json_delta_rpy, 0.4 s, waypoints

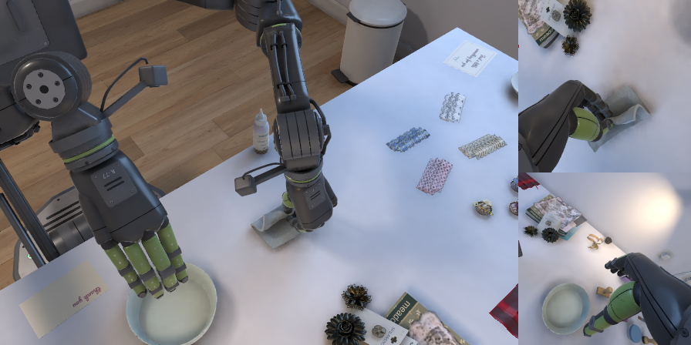R 561 28 979, 0 0 -100, 100 0 0, 96, tips 15 -12 123, 21 106 124, 4 106 125, -13 107 122, -28 104 102. L 540 286 781, -50 10 -86, -86 -3 50, 0, tips 15 -40 124, 21 -55 125, 4 -54 124, -12 -50 122, -27 -52 109. Camera 873 -40 1484, -49 38 -78, 61 79 -1

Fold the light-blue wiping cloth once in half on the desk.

{"right": {"position": {"x": -0.2, "y": 0.1, "z": 0.0}, "rotation": {"roll": 0.0, "pitch": -0.1, "yaw": 0.0}}, "left": {"position": {"x": 7.8, "y": 0.2, "z": -2.1}, "thumb": {"thumb_x": 2.3, "thumb_y": -14.6, "thumb_z": -5.4}, "index": {"index_x": -0.6, "index_y": 8.9, "index_z": -3.3}, "middle": {"middle_x": 0.2, "middle_y": 2.5, "middle_z": -0.9}, "ring": {"ring_x": 0.0, "ring_y": -0.4, "ring_z": 0.0}, "little": {"little_x": 0.1, "little_y": 0.0, "little_z": 0.0}}}
